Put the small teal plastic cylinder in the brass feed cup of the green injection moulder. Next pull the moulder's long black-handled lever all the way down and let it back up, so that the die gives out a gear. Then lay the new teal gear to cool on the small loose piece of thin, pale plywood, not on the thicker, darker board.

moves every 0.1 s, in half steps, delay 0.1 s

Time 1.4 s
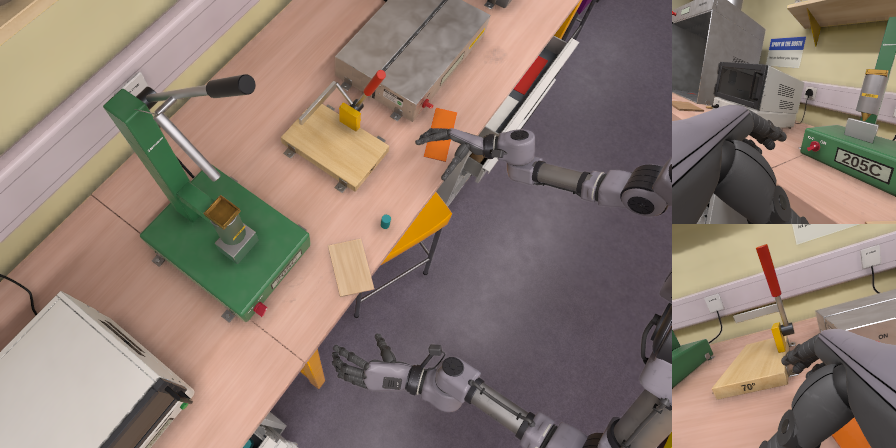C567 R566806424425556465447479582096t515488623i526605624m505606625r484606622l460602603e675760376 L513806301448551568585540535096t515512623i526395624m505394625r484394622l460398603e617751237

hold
Lm500502500
Lm500519499r501511501l500502501
Lm500544485r504542494l505524507
Lm500555462r505563467l511553495
Li500501500m500542456r504551447l512561467
Lm500518468r501523457l507539453
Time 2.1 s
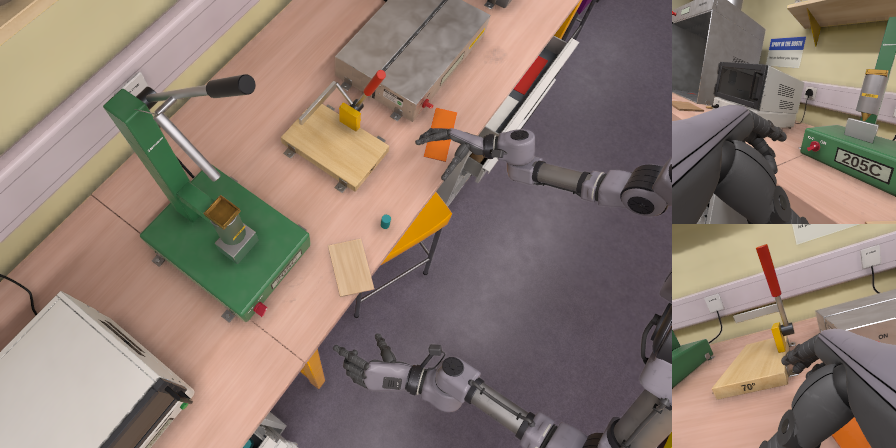C567 R566806424425556465447479582096t515488623i526605624m505606625r484606622l460602603e675760376 L513806301448551568585539535076t515512623i526395624m505447600r489449603l469439606e617751237

Lr500504479l502511465
Li500499500m500501494r500501493l499498485
Li500501501m500500496r500500495l500499494
R502500499 L508498504499506498500t500497501i499508501
R505500496 L521496512499516496500t500493501i499512501
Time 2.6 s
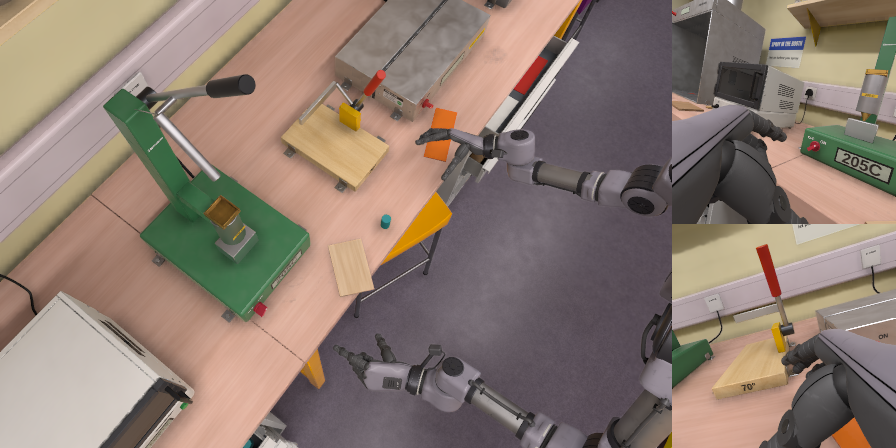C567 R566806424425556465447479582096t515488623i526605624m505606625r484606622l460602603e675760376 L513806301448551569585539535071t515512623i526396625m505456575r489460567l473462561e617751237

R510502492 L532496519496524495500t500490501i499512500r500500499
R517502488 L537494523496530493500t500489501i499511500
R522500484501500502500 L540494525496532493500t500489500i499510500
R527500480 L542494524496534493500t500489500i500505500
R531500479 L540494525496534493500t500489500i500505500
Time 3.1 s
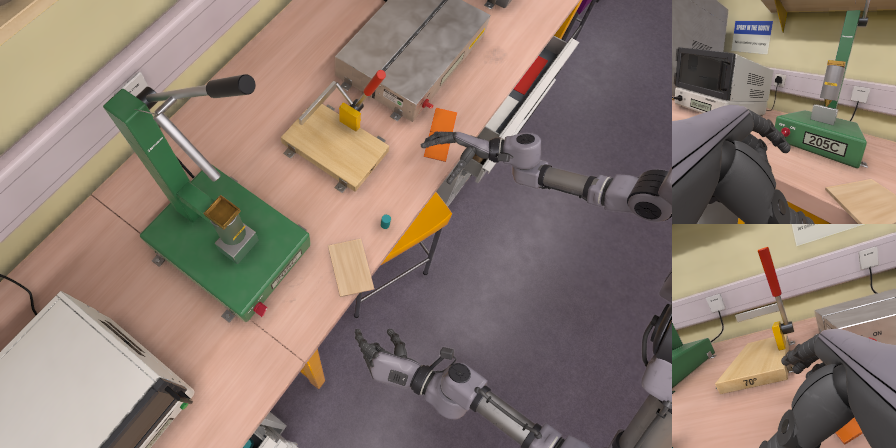C567 R570806421424556465447479582096t515488623i526605624m505606625r484606622l460602603e678761373 L523805307469556577593535511046t515497625i524415626m505456575r489460566l473463560e617747231

R536498475501502502500 L539490527496536493500t500498500i500504500m500500499
R539498472 L539492527495536491500t500494500i499511499m500500497r500500498l500500498
R541496471501500502500 L538494525496534489500t500499500i500501500m500501500r500499500l500500499
R543492471503500501500 L536494526496532487500t500498500r500500501l500500501
R543492471 L534492527494528483500m500500501r500500501l500500501
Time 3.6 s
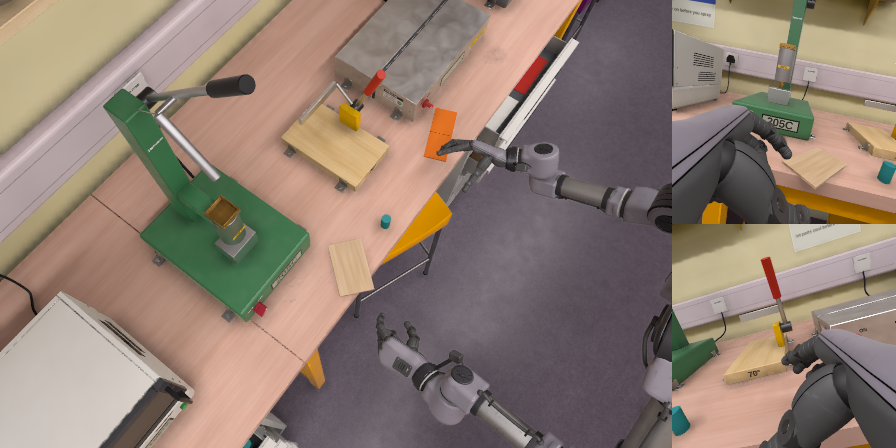C567 R581805415424555467448478582096t515488623i526605624m505606625r484606622l460602603e688762365 L535804314500561579594527480034t515489625i523422625m505457573r489460565l473463559e615744227

R543490471501500502500 L529494524493520479500
R543488471 L523496518493512479500
R541486471501500502500 L517498513491504480500
R539484472 L514498510489496480500
R537484477501500502500 L511498509491488480500
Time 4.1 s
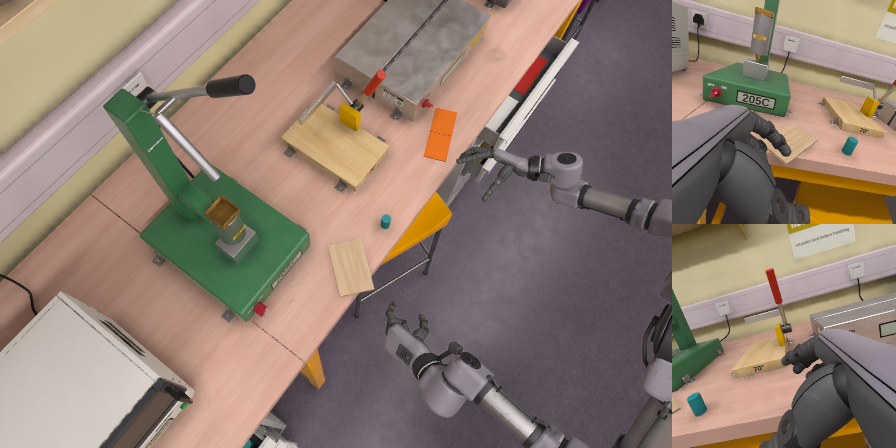C567 R592802407423555468448476582096t515488623i526605624m505606625r484606622l460602603e700761356 L542803318521564574594507467036t515489625i524419626m505456574r489460566l473463560e617746229

R533486478501500502500 L511498507491482480500
R527488480501500502500 L508498504492478482500
R522488484 L505498503492474484500
R517490488 L503500501493474485500
R510494492 L503500501496478489500
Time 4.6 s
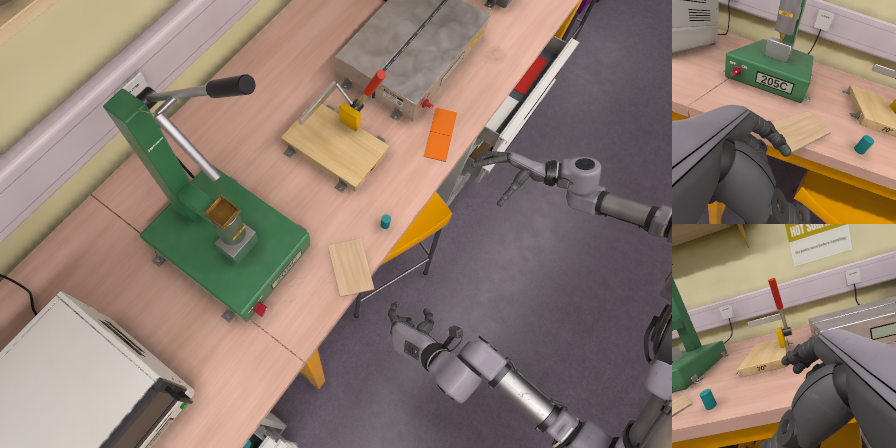C567 R600799401422554468449475582096t515488623i526605624m505606625r484606622l460602603e708758350 L544802319518566572598489485036t515489625i524419626m505456574r489460566l473463560e625750235

R505496496 L501500502498486494500
hold
hold
hold
B501499500
B507494500
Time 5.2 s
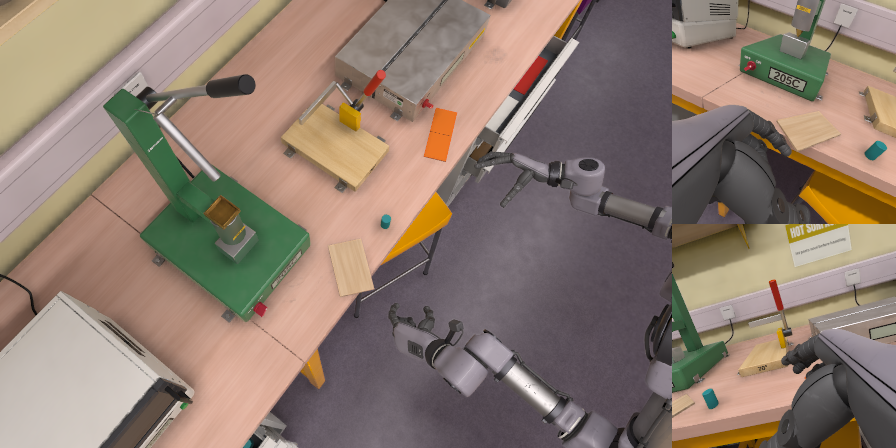C567 R601798401422554468449475582096t515488623i526605624m505606625r484606622l460602603e710758349 L544802320515567573599485494036t515489625i524419626m505456574r489460566l473463560e629752239

B517486500
B529477500
B539469500
B544465501
B546463501
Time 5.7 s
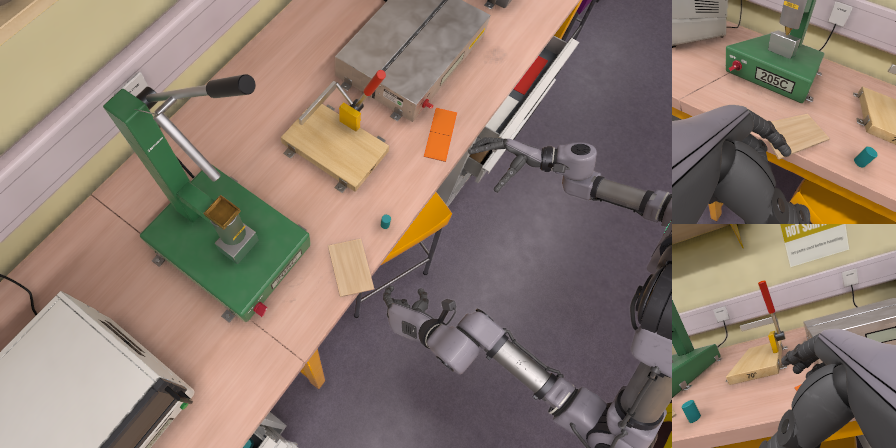C567 R597798415422554468449475582096t515488623i526605624m505606625r484606622l460602603e707758363 L541802333515567573599485494036t515489625i524419626m505456574r489460566l473463560e626752253

B546463500
B542466500
B535472500
L501500496 B524481500
B514489500
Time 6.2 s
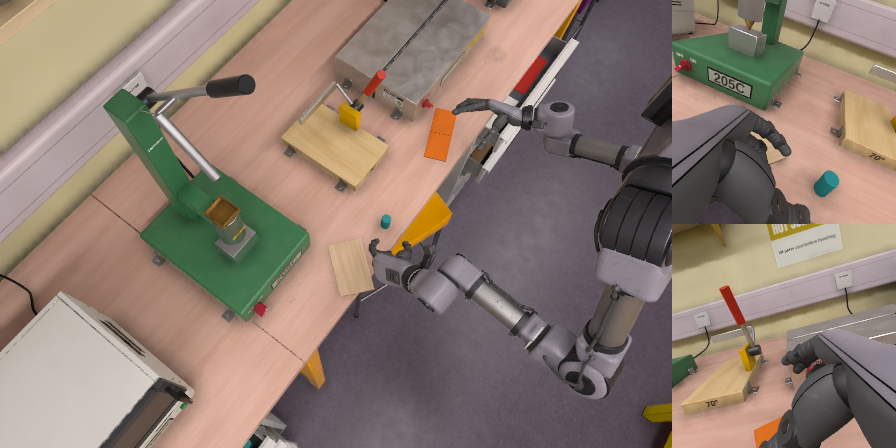C567 R590798444422554468449475582096t515488623i526605624m505606625r484606622l460602603e700758392 L534802363515567573599485494036t515489625i524419626m505456574r489460566l473463560e619752282

hold
hold
hold
hold
hold
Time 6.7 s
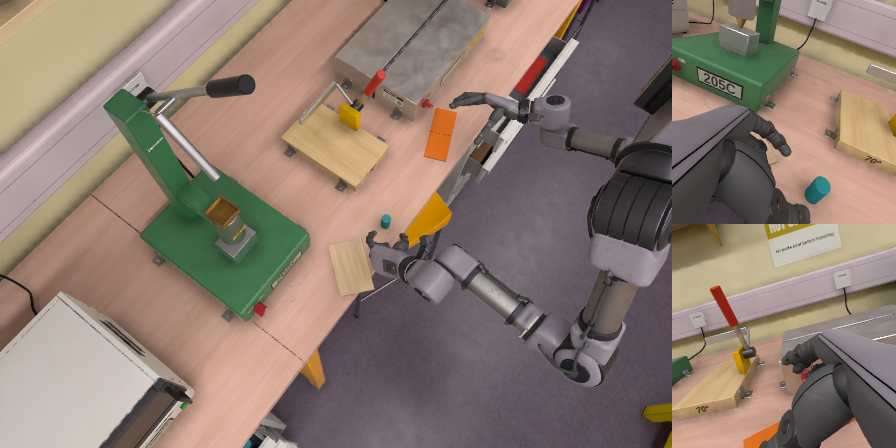C567 R589798447422554468449475582096t515488623i526605624m505606625r484606622l460602603e699758396 L533802366515567573599485494036t515489625i524419626m505456574r489460566l473463560e618752286

hold
L507518521502498499500t500497500i500503500
L510536543504496501500t500495500i500505500
L505548559503498501500
L497548560498502501500t500496500i500505500
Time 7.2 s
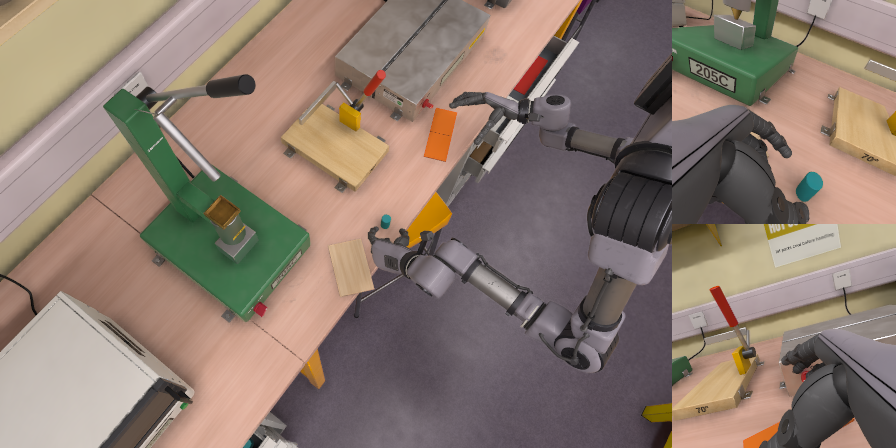C567 R589798448422554468449475582096t515488623i526605624m505606625r484606622l460602603e699758396 L534807372513565574599485495031t515486625i523422626m505456574r489460566l473463560e621755292

L494540552t500496500i500505500
L498532539498502501500i500505500
L500518519t500496500i500505500
L499506504t500495500i500505500
Lt500495500i500505500
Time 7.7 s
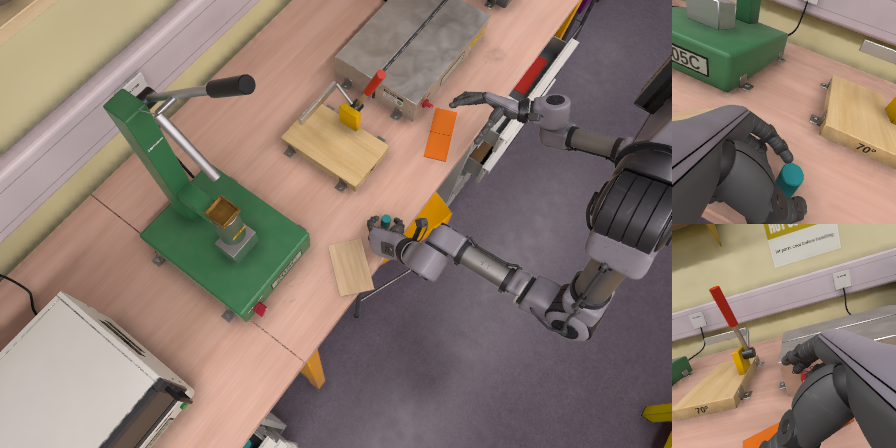C567 R589798448422554468449475582096t515488623i526605624m505606625r484606622l460602603e699758396 L533816382514566573599485494022t515480625i523430626m505456574r489460566l473463560e621760308

Lt500495500i500505500
Lt500495500i500505500
Lt500495500i500505500
Lt500494500i500505500
Lt500497500
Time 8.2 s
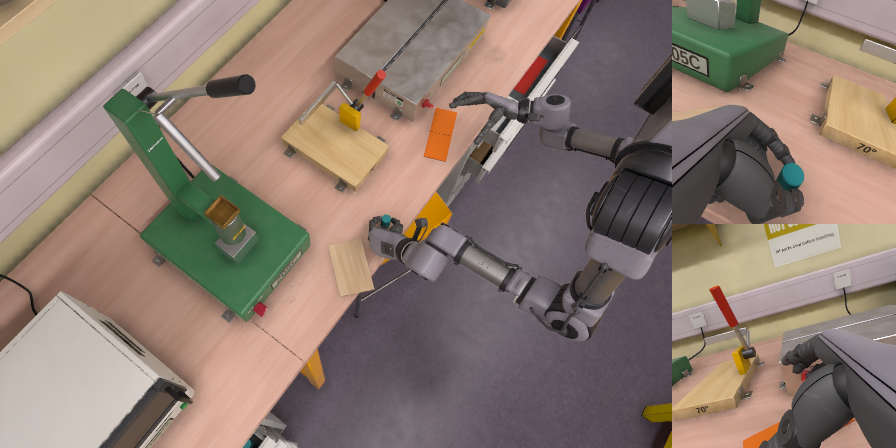C567 R589798448422554468449475582096t515488623i526605624m505606625r484606622l460602603e699758396 L533816382514566573599485494012t515473625i522437626m505456574r489460566l473463560e620760308

Lt500493498i499507498r500500499l500500499
Lt501486496i499514495m500500497r500500497l500500497
Lt502481493i499519492
Lm500500497r500500497
Lt503481494i498519492m500500497r500500497l500500498
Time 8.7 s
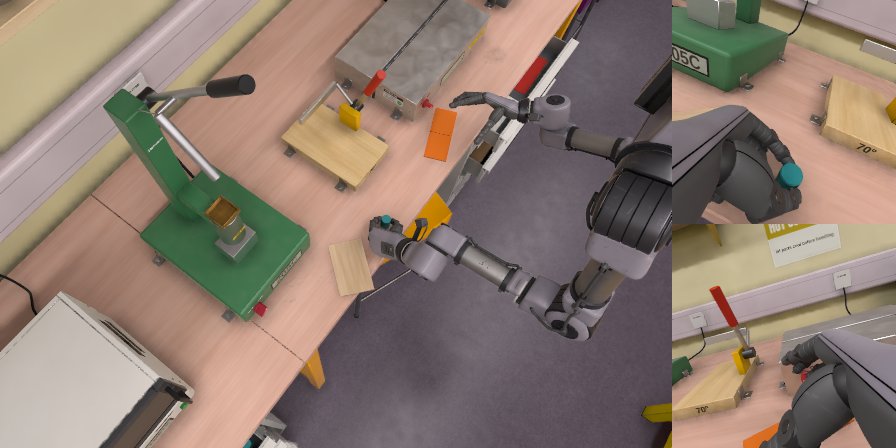C567 R589798448422554468449475582096t515488623i526605624m505606625r484606622l460602603e699758396 L533816382514566573599485494008t514471624i522439625m505456571r489460563l473463557e620760308

L499500498m500500497l500500498
Lt504481495m500500497r500500497l500500498
Lm500500497r500499497l500500498
hold
Lm500500497r500499497l500499498
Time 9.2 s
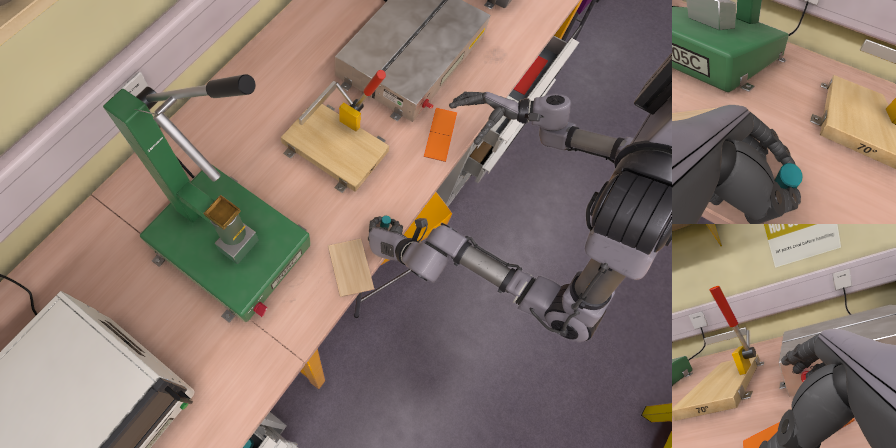C567 R589798448422554468449475582096t515488623i526605624m505606625r484606622l460602603e699758396 L533816382514566573599485494008t513471624i522439625m505456567r488459559l473463554e620760308

L497486497
L489460493500496500500
L475436487499490498500t505481494m500499498r500499499l500499499
L458422482501484497500
L443416481502480499500
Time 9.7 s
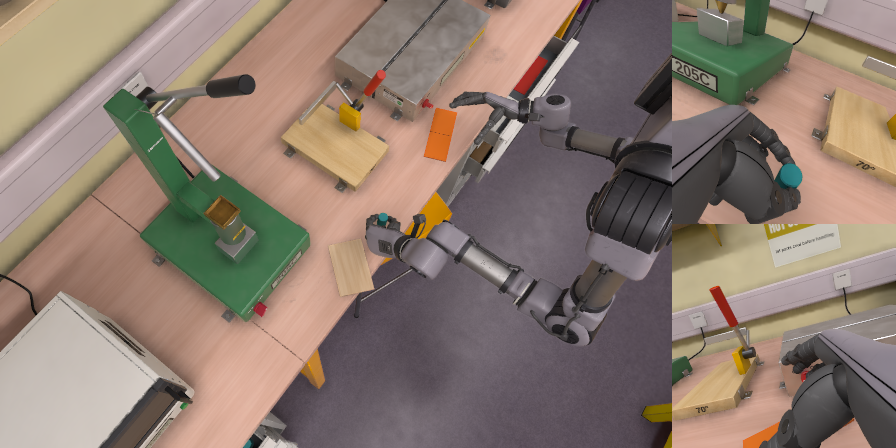C567 R589798448422554468449475582096t515488623i526605624m505606625r484606622l460602603e699758396 L529806380511567574599484499009t513471624i522439625m505456564r488458556l473461552e620759306

L434416480502476499500r500499500l500499499
L429418482502474499500
L426422480502474499500
L426424480500474500500
L426424480498474501500
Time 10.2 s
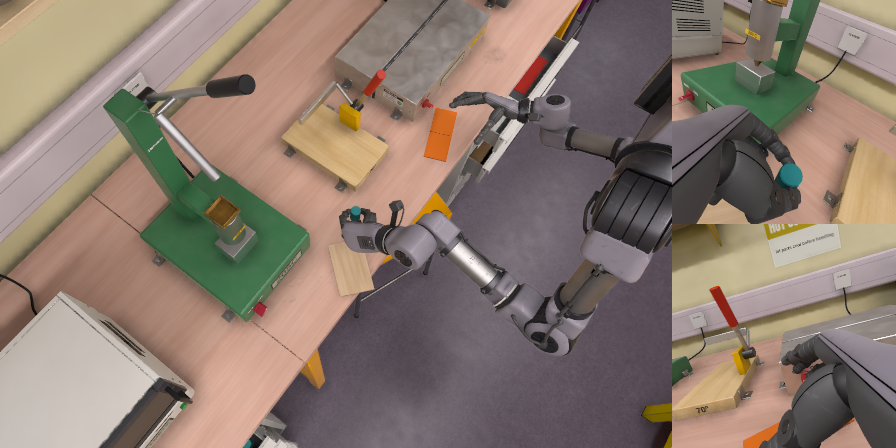C567 R589798448422554468449475582096t515488623i526605624m505606625r484606622l460602603e699758396 L510784375495565576596484521009t514471624i522439625m505455563r488457556l472460551e608758301

L424422481498474501500
L423424479498472501500t506481495
L423426479498472501500
L424428481496474501500
L420426482496472501500
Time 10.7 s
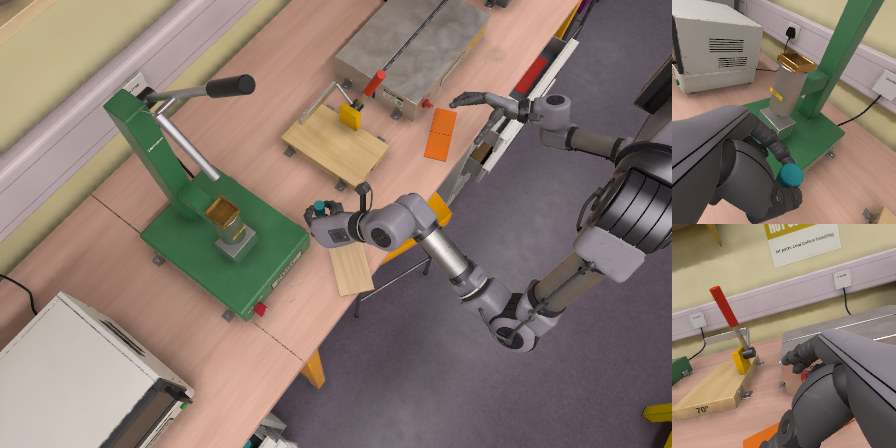C567 R589798448422554468449475582096t515488623i526605624m505606625r484606622l460602603e699758396 L489763369476566571588484544009t515471624i522439625m505455563r488457556l472460551e590756302

L420426482496472501500
L418430483496472501500
L417432484498472501500
L414438482498472501500
L410446484500472500500
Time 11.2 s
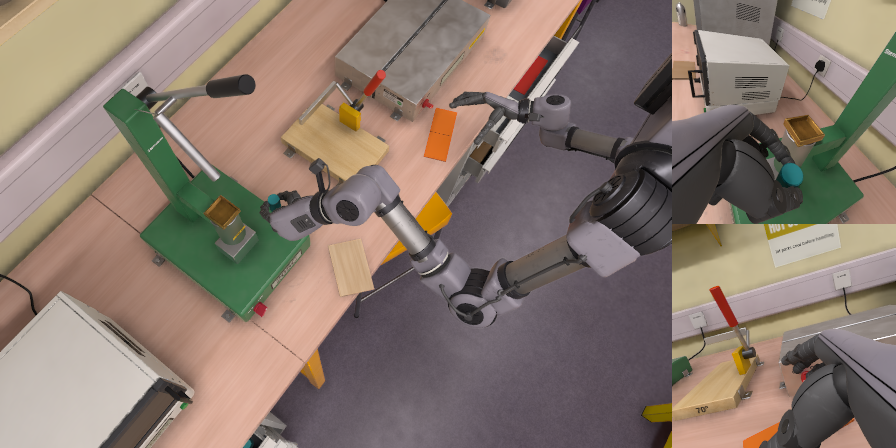C567 R589798448422554468449475582096t515488623i526605624m505606625r484606622l460602603e699758396 L466744364459568561574486566009t515472625i522439625m505455563r488457556l472460551e569750314

L409458486502474499500
L406472491503476501500
L423496498501482502500
L447516505501490502500
L471524508
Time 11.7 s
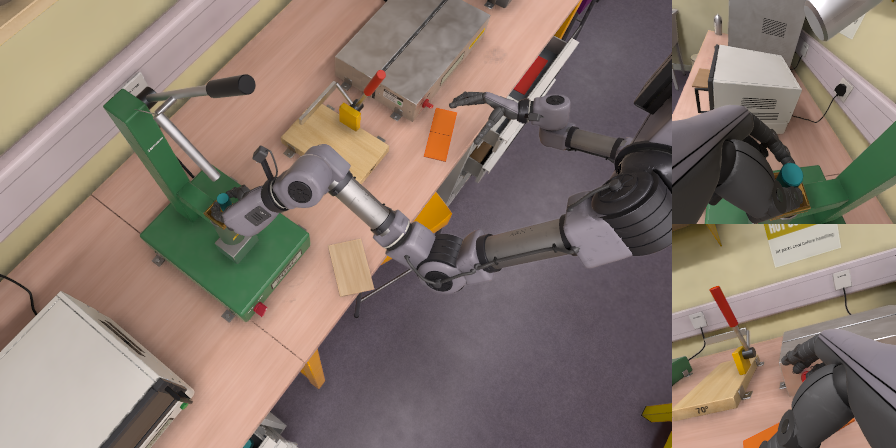C567 R589798448422554468449475582096t515488623i526605624m505606625r484606622l460602603e699758396 L443737361447567553560485579009t515472625i522439625m505455563r488457556l472460551e553739328

L489516506
hold
L500502500500498500500
L500502500
hold
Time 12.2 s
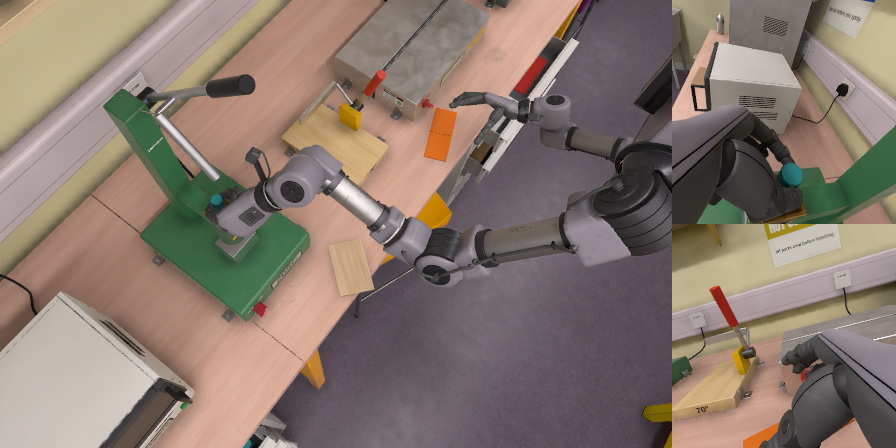C567 R589798448422554468449475582096t515488623i526605624m505606625r484606622l460602603e699758396 L441740361447567552558485580009t515472625i522439625m505455563r488457556l472460551e552738331

L500506500
L499518498
L499526496
L501526497
L499520498t502490497i499510497
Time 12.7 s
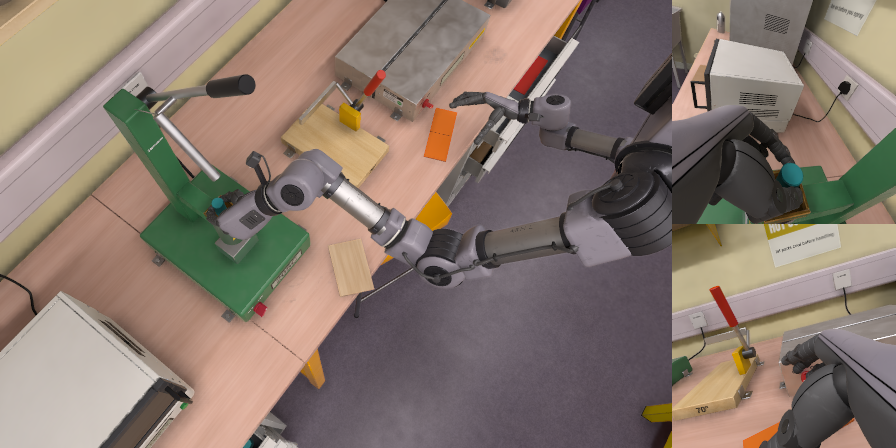C567 R589798448422554468449475582096t515488623i526605624m505606625r484606622l460602603e699758396 L441743361446567552558485580009t515472625i522439625m505455563r488457556l472460551e553739330

L500514500t500501500i500501500
Li500499500
L500502500
Lt501500500i500499500
Lt500501500i500499500
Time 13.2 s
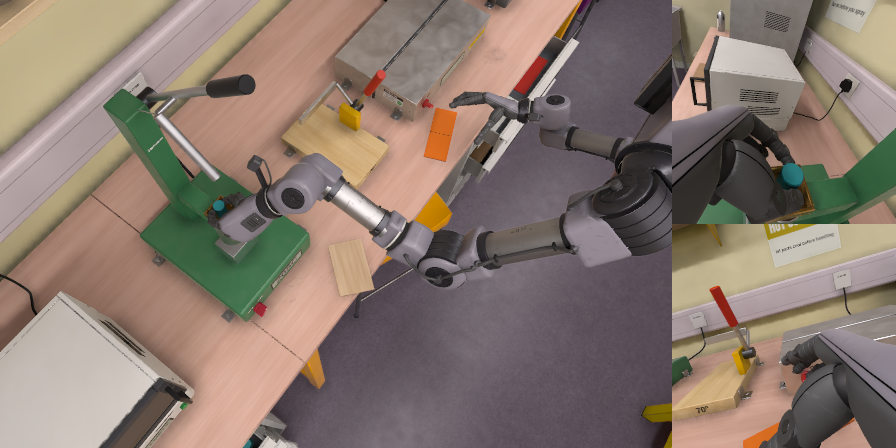C567 R589798448422554468449475582096t515488623i526605624m505606625r484606622l460602603e699758396 L441746361446567552558485580012t515474625i522437626m505455563r488457556l472460551e554740330

Lt500504500i500495500m500500501
Lt500508500i501490500m500501505r500502504l500501504
L507494496496500501500t500509500i501488500m500502507r500503506
L519482487491502503500m500502508r500503507l500501505
L532472477483502506500m500500506r500501506l500501504
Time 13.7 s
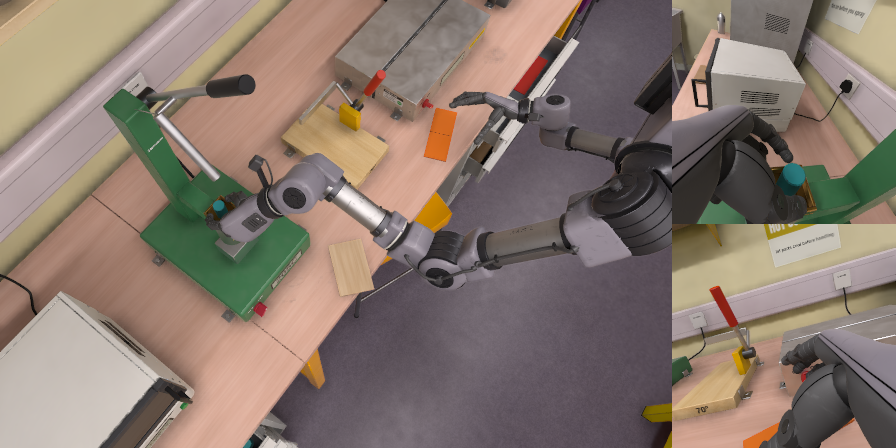C567 R589798448422554468449475582096t515488623i526605624m505606625r484606622l460602603e699758396 L442745360446567551559487580025t515482625i523426626m505457569r489460561l473461555e554740330

L542468469475502506500m500499504l500501504
L549466469468504506500
L547462470464504506500r500500501
L540460474465504503500m500500501
L530464482470502499500
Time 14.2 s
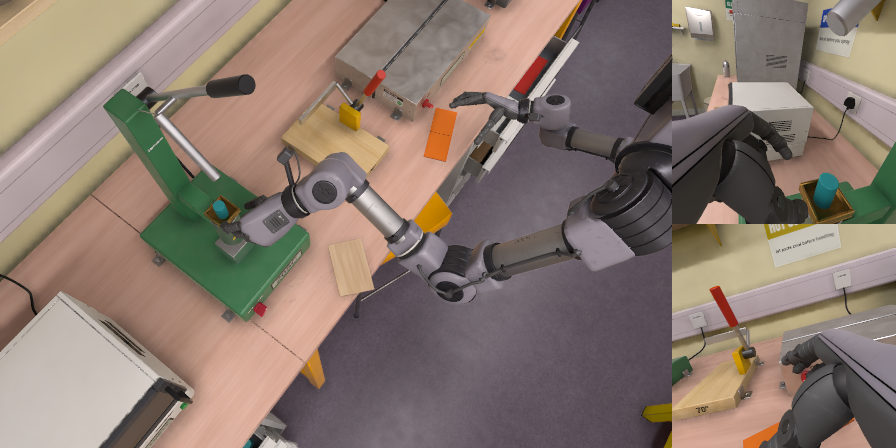C567 R589798448422554468449475582096t515488623i526605624m505606625r484606622l460602603e699758396 L453736352443576533561512578029t515484625i523424626m505456574r489460566l473462559e559744324

L519472487480502498500
L509486495491500499500
hold
L500500500500500500500
L500500500
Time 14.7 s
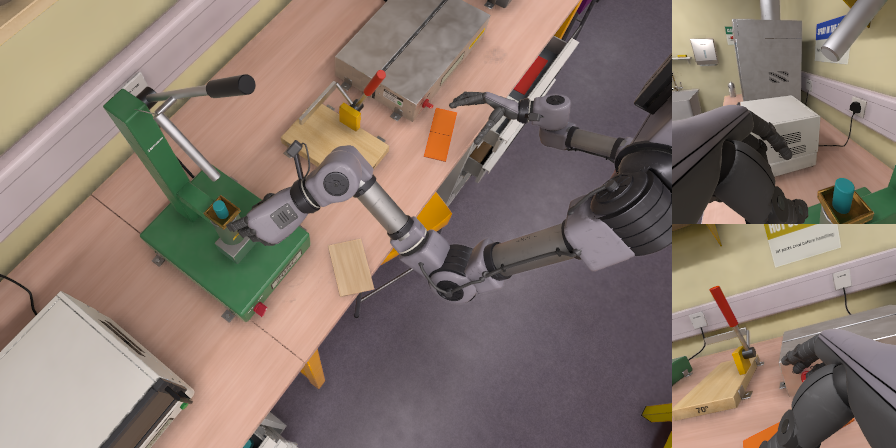C567 R589798448422554468449475582096t515488623i526605624m505606625r484606622l460602603e699758396 L457732349444579524562520576029t515484625i523424626m505456574r489460566l473462559e559744324

Li500498501m500500501
Lt500506501i501491502m500499512r500501505l500501502
Lt499516501i501485501m500489532r500498526l501503515
Lt500523499i502477498m500461546r499472551l499490539
Lt500522497i502479497m500441537r496443549l492457546
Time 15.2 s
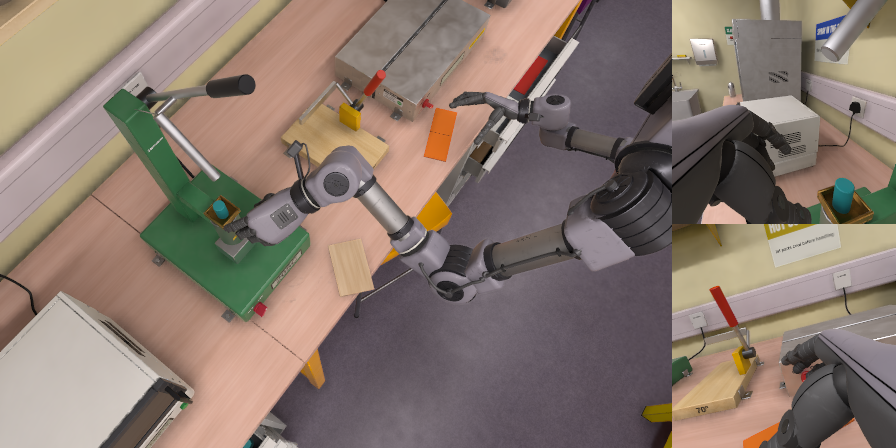C567 R589798448422554468449475582096t515488623i526605624m505606625r484606622l460602603e699758396 L457732349444579524562520576047t515495626i524412627m505452597r489462582l474465568e559744324

Lm500449518r495442529l487436528
Lm500476503r496459506l490450507
Lm500490500r498482498l495476495
Lm500496500r499492498l498491496
hold
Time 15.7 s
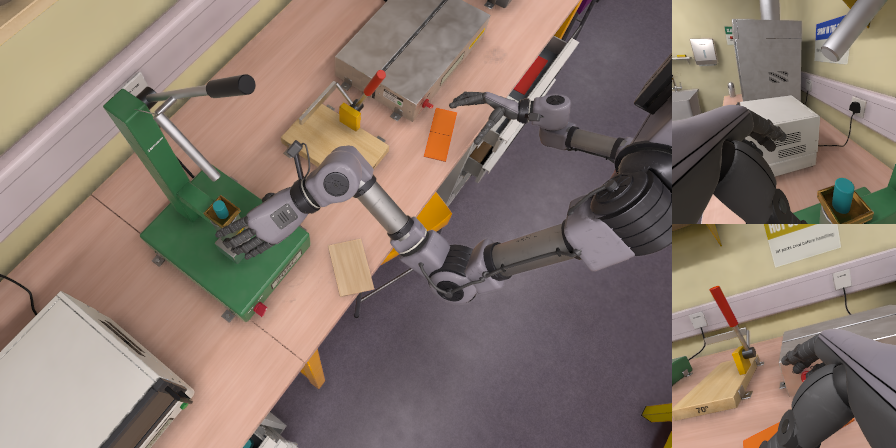C567 R589798448422554468449475582096t515488623i526605624m505606625r484606622l460602603e699758396 L457732349444579524562520576096t515512623i526394624m505395626r484396622l461403606e559744324

L508492504494500502500t500492501i499506501m500503499r500502500l501503502
L525472513485500505500t500488501i499509501m500507499r501506500l502509504
L541452522476502510500t500486501i499511501m500510500r501510500
L547436528468502513500t500488500i499510500m500511500r501511500l501507503
L546428531464502512500t500489500i499510500m500511500r501511500l502507501
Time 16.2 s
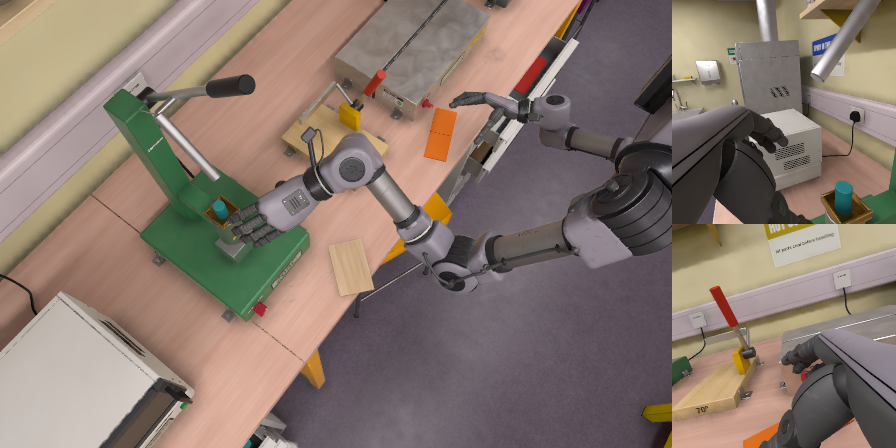C567 R589798448422554468449475582096t515488623i526605624m505606625r484606622l460602603e699758396 L463724352440579514561534572081t515499624i525405626m505402625r485402622l463409608e562746330

L542424532461502511500t500489500i499510500m500511500r501511500l502509501
L538420532461502509500t500489500i499511500m500511500r501511500l502510500
L528420528463502508500t500495500i499511500m500511500r501511500l502507499
L522414528461504509500t500496500i500505500m500507500r500505500l500500499
L516414528460504507500t500497500i500504500m500505500r500505500l500501500
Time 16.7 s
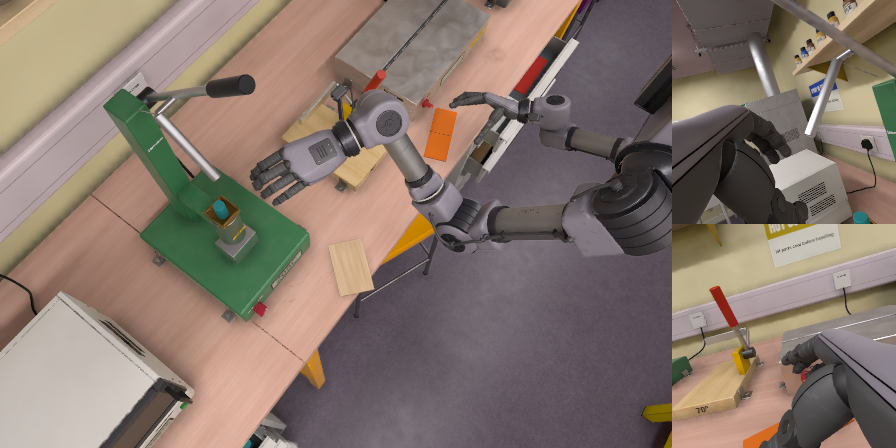C567 R589798448422554468449475582096t515488623i526605624m505606625r484606622l460602603e699758396 L473702359433574488558562553050t515485624i523422626m505420625r486420622l465422610e565744349

L511416528462504506500i500502500m500504500r500504500l500502500
L507410527462506506500t500496500i500504500m500501500
L503412527463506504500t500501500i500501500r500501500l500499500
L499410528461504504500t500499500i500502500m500501500r500501500l500501500
L495406529461506504500i500499500
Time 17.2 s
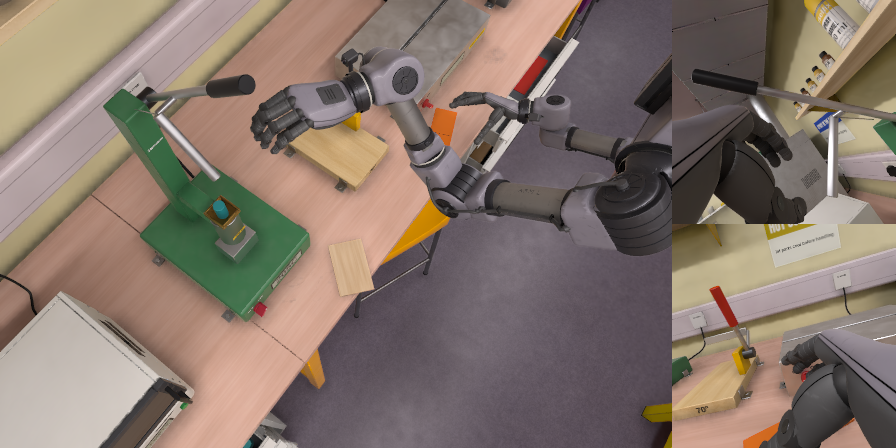C567 R589798448422554468449475582096t515488623i526605624m505606625r484606622l460602603e699758396 L475678366429562466557578525043t515482624i523425626m505423625r487424622l466423610e563735364

L493408530461506504500l500501500
L492406528461506503500i500499500
L494414525463506502500
L495416516461506503500
L497426503461504503500
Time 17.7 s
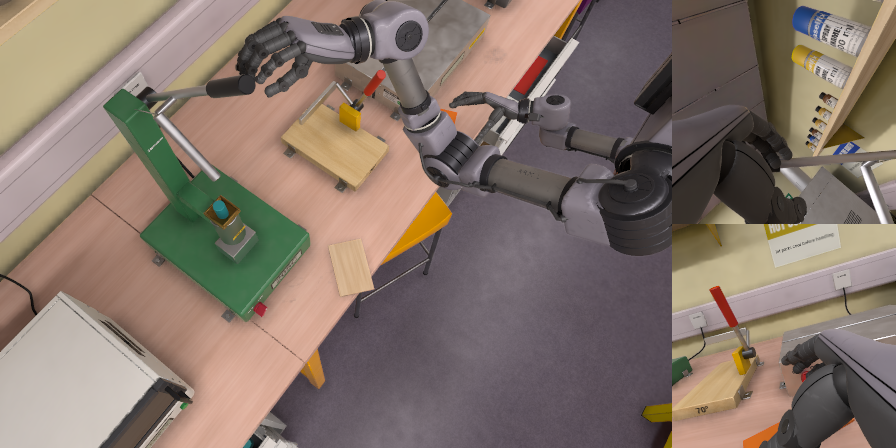C567 R589798448422554468449475582096t515488623i526605624m505606625r484606622l460602603e699758396 L473653373426545450555583493042t515482624i523424626m505425625r487424622l466424610e557722375

L500438487461502504500
L501452470461500504500
L497468453465498503500
L486484439472496503500
L477496436478496503500t500498500i500503500m500503500r500503500l500502500
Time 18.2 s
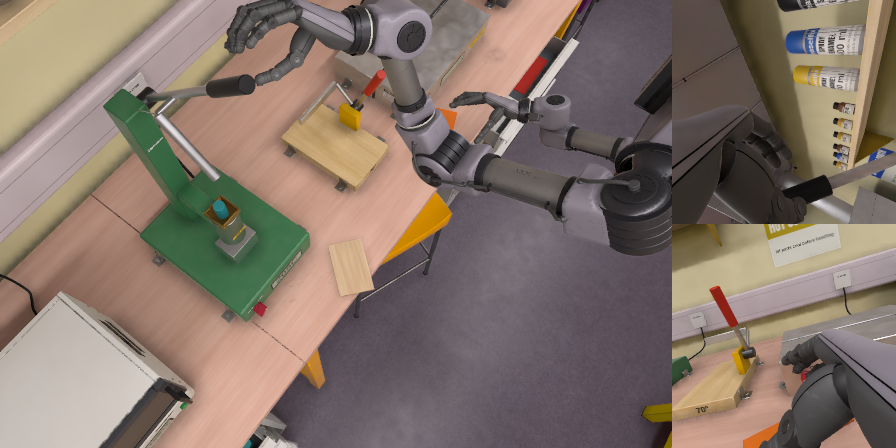C567 R589798448422554468449475582096t515488623i526605624m505606625r484606622l460602603e699758396 L472638365425523438553577465042t515482624i523424626m505425625r487424622l466424610e552717373

L470504447488498502500t500496500i499505500m500505500r500505500l501504500
L474504466496500501500i499505500l501504500
L486504484t500496500i499506500m500505500r500505500l501504500
Lt500497500i499506500m500505500r500505500l501504500
Lt500497500i499506500m500505500r500505500l501505500
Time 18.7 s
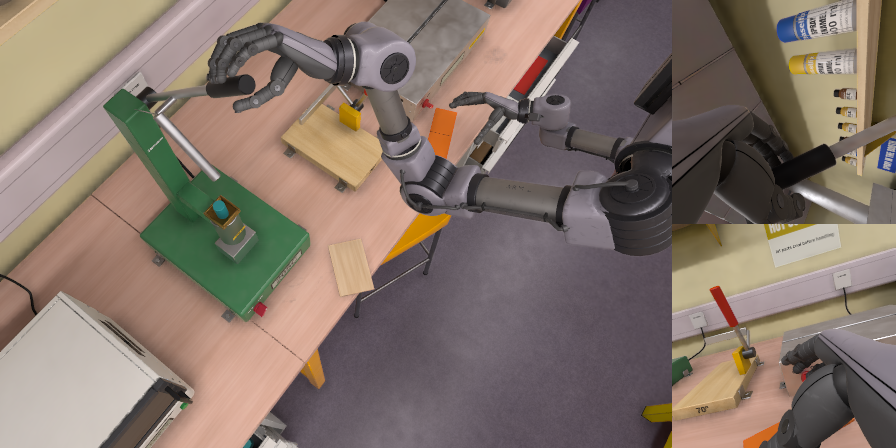C567 R589798448422554468449475582096t515488623i526605624m505606625r484606622l460602603e699758396 L467639355426517436553575459031t515477624i522431626m505431625r487431622l467428610e545719360

Lt500497500i499506500m500505500r500505500l501505500
Lt500496500i499506500m500505500r500505500l501505500
Lt500496500i500501499m500505500r500505500l501506500
Lt500496500i500500499m500505500r500505500l501506500
Lt500496500m500505500r500505500l501506500
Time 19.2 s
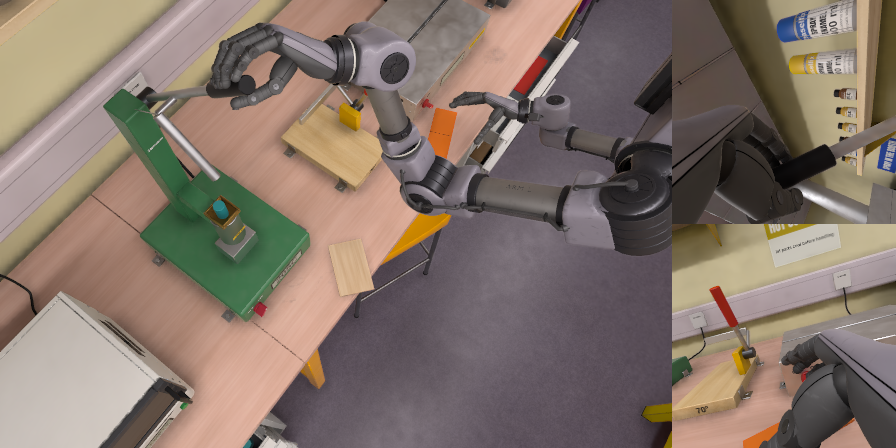C567 R589798448422554468449475582096t515488623i526605624m505606625r484606622l460602603e699758396 L467639355426517436553575459020t515472624i522436626m505438625r488438622l468436610e545719360

Lt500496500m500505500r500505500l500500499
Lt500501500m500503500r500505500
L503506497501500502500t501490498i500505499m500502499r500502500l500502499
L513522489504500507500t502479493i499511497m500505497r500503499l500501500
L527542480511500513500t503469487i499515494m500508495
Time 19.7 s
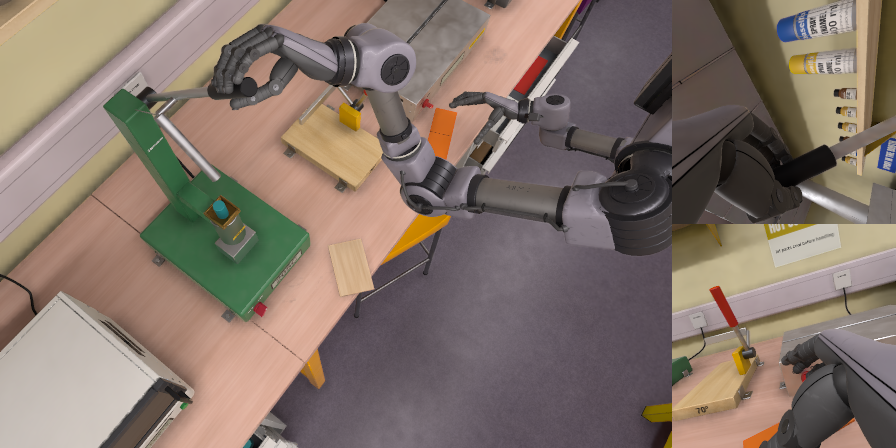C567 R589798448422554468449475582096t515488623i526605624m505606625r484606622l460602603e699758396 L467640354425517436552575460015t515470624i522437625m505442626r488443622l469437609e546720360

L537562473515500518500t503472488i499514495r500504498l500501500
L542576469518498523500t504472489i499515495m500510496r500506498l500503500
L543586471521498525500t504474489i499516495
L539590472521500525500
L534590476519500525500t504473489m500509496l500504499
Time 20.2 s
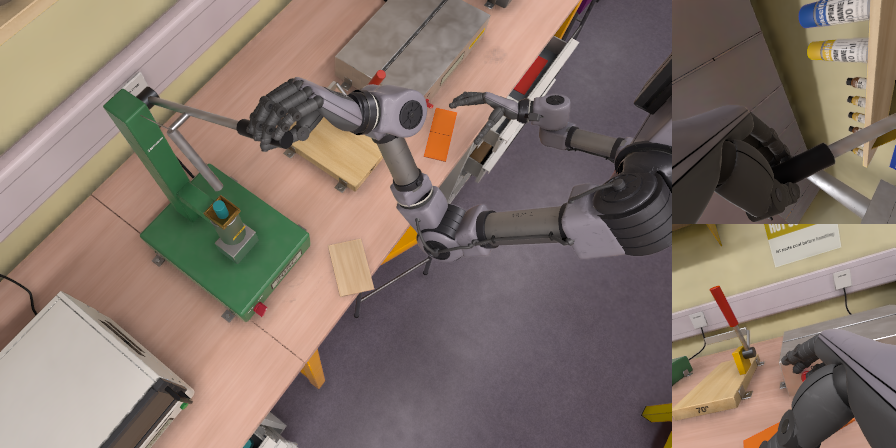C567 R589798448422554468449475582096t515488623i526605624m505606625r484606622l460602603e699758396 L477658347423512438537589472011t515467623i522438625m505443625r488444622l469437610e555738343

L528582482516500524500
L522566489515500518500
L515548493511498513500
L509534497508498506500t504475489m500510495r501507497l500504499
L509532497505498503500t503475489m500510495r501507497l500503499
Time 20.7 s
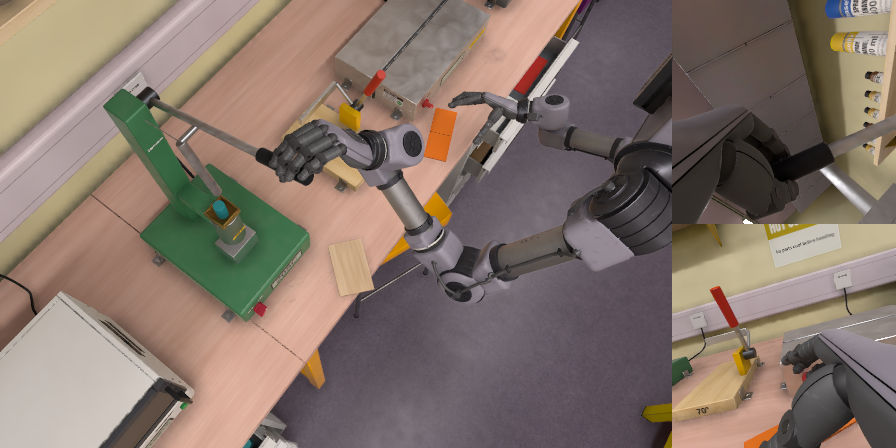C567 R588798448422554468449475582096t515488623i526605624m505606625r484606622l460602603e699758396 L482672343421506439520596482010t515463623i522436626m505440626r488441623l468433610e565749325

Ll500503499
Lt503478490r501508497l500502499
Ll500502500
hold
Lr501509497l500502500
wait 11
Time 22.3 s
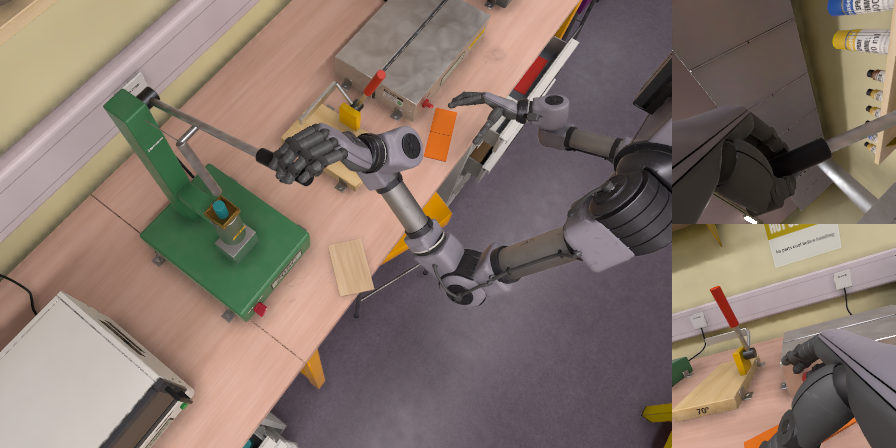C567 R588798448422554468449475582096t515488623i526605624m505606625r484606622l460602603e699758396 L482674342421505439520597483008t515458621i522432626m505438627r488438624l467428609e566749323

hold
hold
hold
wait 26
L511536501507500508500
L516570497514500516500
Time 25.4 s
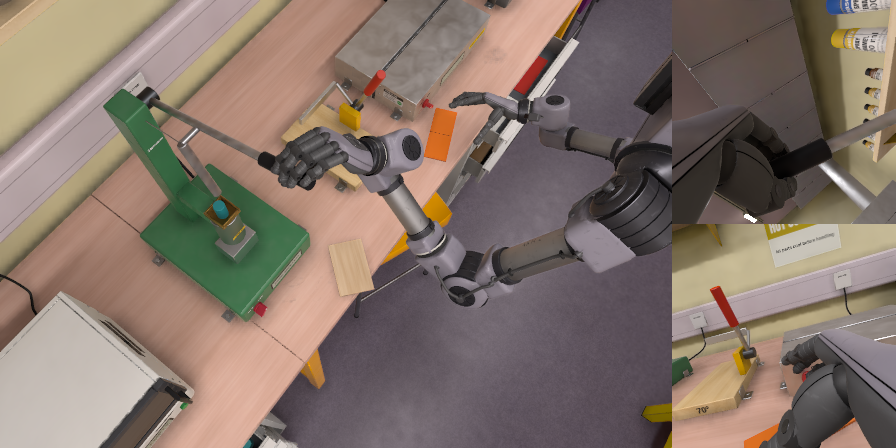C567 R589798447422554468449475582096t515488623i526605624m505606625r484606622l460602603e699758396 L482675342421506439520597484008t515460622i522434626m505440626r488440623l467430609e567749323

L518592496518500522500
L514600497518500523500
L511600501517500520500
L508592504516498516500
L506564504509498509500
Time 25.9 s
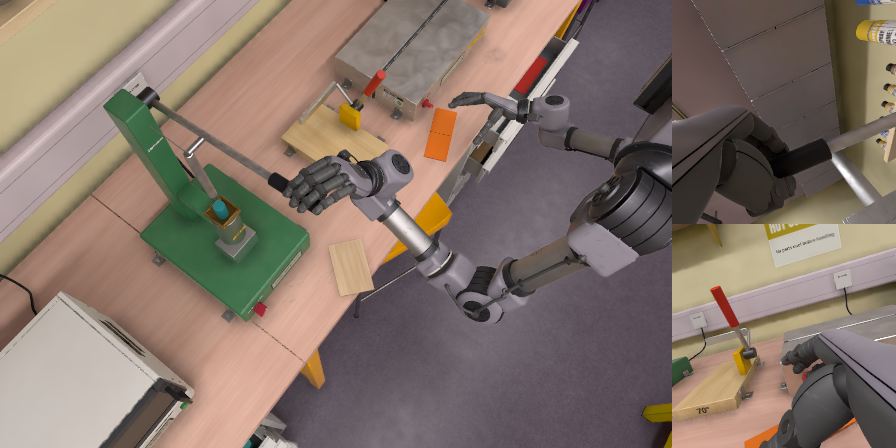C567 R589798447422554468449475582096t515488623i526605624m505606625r484606622l460602603e699758396 L484694340420500440501600498008t515458621i522433626m505439626r488438623l467429609e575753316

hold
hold
hold
L504478507495500491500
L504444507488500483500
